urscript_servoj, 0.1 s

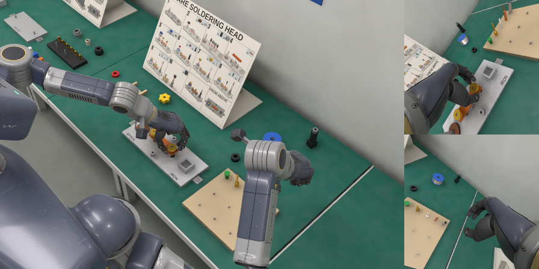R joints 75 75 -60 104 60 -91 31, 478 -395 192, 0 0 -100, 97 -26 0, 30, tips 15 24 124, 24 69 125, 6 69 125, -10 40 66, -22 39 59. L joints 23 87 -99 90 69 -48 32, 518 -26 57, 0 0 -100, -72 69 1, 31, tips 15 -24 125, 24 -70 126, 6 -70 126, -10 -40 66, -22 -39 59. Torso joints 504. Base. Camera -175 -587 1097, 56 37 -74, 54 -84 0
servoj([1.3171, 1.3136, -1.0449, 1.8150, 1.0484, -1.5897, 0.5353]) # right
rq_move(175) # right
set_thumb([0.015, 0.024, 0.124]) # right
set_index([0.024, 0.069, 0.125]) # right
set_middle([0.006, 0.069, 0.125]) # right
set_ring([-0.010, 0.040, 0.066]) # right
set_little([-0.022, 0.039, 0.059]) # right
servoj([0.3970, 1.5245, -1.7344, 1.5627, 1.1976, -0.8327, 0.5564]) # left
rq_move(171) # left
set_thumb([0.015, -0.024, 0.125]) # left
set_index([0.024, -0.070, 0.126]) # left
set_middle([0.006, -0.070, 0.126]) # left
set_ring([-0.010, -0.040, 0.066]) # left
set_little([-0.022, -0.039, 0.059]) # left
set_torso([0.504])
set_base([0.000, 0.000, 0.0000])

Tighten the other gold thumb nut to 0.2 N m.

rq_move(174) # right
set_thumb([0.014, 0.024, 0.124]) # right
set_index([0.024, 0.070, 0.125]) # right
set_middle([0.006, 0.070, 0.125]) # right
servoj([0.3274, 1.5194, -1.7328, 1.6122, 0.9474, -1.0359, 1.0733]) # left
rq_move(172) # left
set_thumb([0.015, -0.023, 0.125]) # left
set_middle([0.006, -0.071, 0.126]) # left
set_little([-0.021, -0.039, 0.058]) # left
set_base([0.000, 0.000, 0.0003])
